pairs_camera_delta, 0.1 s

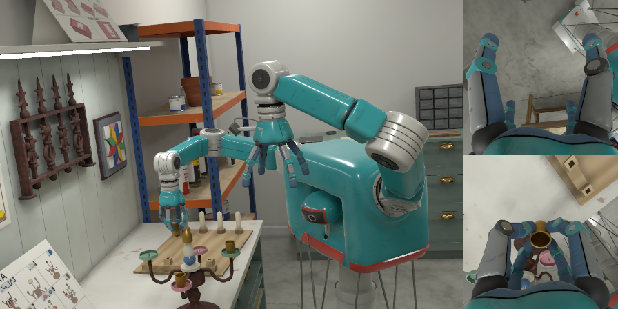R -187 236 1741, 9 98 20, 96 -3 -28, 23, tips 0 -18 122, 18 0 122, 0 18 122, -19 0 122. L 97 47 1149, 9 98 20, -39 -15 91, 126, tips 0 73 123, 73 0 123, 0 -73 123, -73 0 123. Base. Camera 774, -9 -98 -20

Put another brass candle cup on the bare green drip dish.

R: position x=-17 y=+0 z=-64 rotation rx=-1.7 ry=-19.3 rz=-3.7 grip=-15 thumb thumb_x=+0 thumb_y=+14 thumb_z=-7 index index_x=-19 index_y=+0 index_z=-10 middle middle_x=+0 middle_y=-21 middle_z=-11 ring ring_x=+19 ring_y=+0 ring_z=-10 | L: position x=+0 y=+0 z=+0 | base forward=+0 left=+0 turn_left=+0.0
